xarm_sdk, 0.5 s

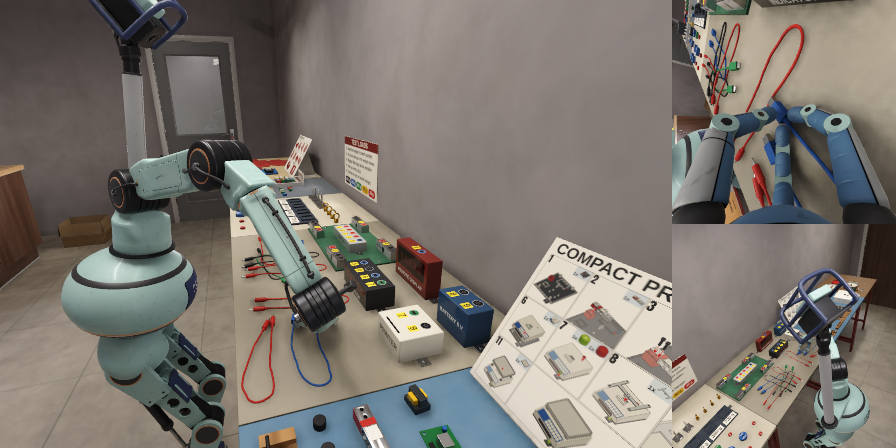R 386 -311 16, 13 79 -59, -10 -58 -80, 16, tips 0 -18 146, 14 6 145, -13 6 145. Base. Camera 242 -1034 499, 25 91 -33, 96 -27 -1
arm.set_servo_cartesian([386.4, -310.7, 15.6, -126.4, 0.2, -9.5])
arm.set_gripper_position(93)
arm.move_thumb(0.0, -18.1, 146.2)
arm.move_index(13.7, 5.5, 145.0)
arm.move_middle(-13.4, 5.6, 145.0)
base.move(0.0, 0.0, 0.0)

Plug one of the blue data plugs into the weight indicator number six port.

arm.set_servo_cartesian([386.6, -309.8, 13.5, -126.5, 0.3, -9.5])
arm.set_gripper_position(55)
arm.move_thumb(0.0, -22.4, 146.4)
arm.move_index(6.1, 5.6, 144.2)
arm.move_middle(-5.6, 4.6, 143.4)
